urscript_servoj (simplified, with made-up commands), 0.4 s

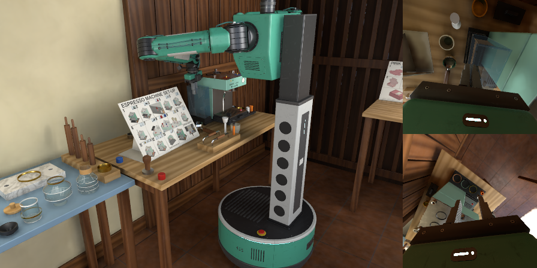R joints 126 72 -117 123 -77 90 -87, 455 -359 404, 0 0 -100, -70 -71 0, 40. L joints 84 36 -103 119 -105 70 -94, 468 80 206, 5 -14 -99, -1 -99 14, 3. Torso joints 713. Base. Camera -736 1467 628, 60 -72 -35, -77 -64 -2
right: servoj([2.1984, 1.2489, -2.0498, 2.1464, -1.3507, 1.5670, -1.5116])
right: rq_move(163)
left: servoj([1.4702, 0.6228, -1.7989, 2.0769, -1.8246, 1.2190, -1.6485])
left: rq_move(248)
set_torso([0.713])
set_base([0.000, 0.000, 0.0000])

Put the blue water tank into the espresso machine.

right: servoj([2.1991, 1.2496, -2.0495, 2.1479, -1.3506, 1.5675, -1.5106])
left: servoj([1.4665, 0.6250, -1.7893, 2.0340, -1.7553, 1.2225, -1.7075])
left: rq_move(255)
set_base([0.000, 0.000, 0.0001])
